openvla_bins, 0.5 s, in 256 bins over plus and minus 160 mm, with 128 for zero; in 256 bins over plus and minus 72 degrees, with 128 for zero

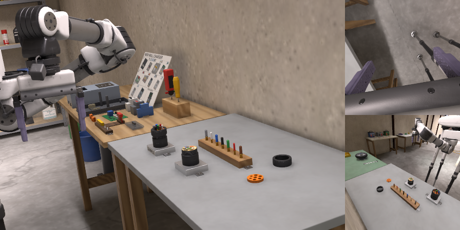R -251 32 939, 10 97 21, -93 17 -34, 110. Base. Camera 1408, -11 -96 -25

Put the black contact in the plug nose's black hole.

128 128 128 128 128 128 255 192 68 129
